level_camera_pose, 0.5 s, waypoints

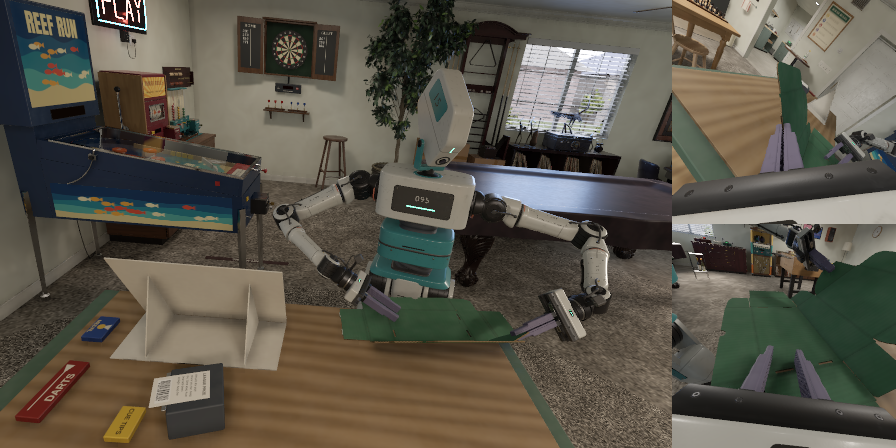R 252 700 991, 87 42 -26, -29 0 -96, 40. L 526 590 778, -91 29 -30, -42 -70 57, 2. Base. Camera 1548, 3 38 92, 100 -9 0
R563675498587542474471500404040 L631647445409529470458430557002 B500500500

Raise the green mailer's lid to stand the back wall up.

R562678498585545474471500404040 L630639467400500502502480598000
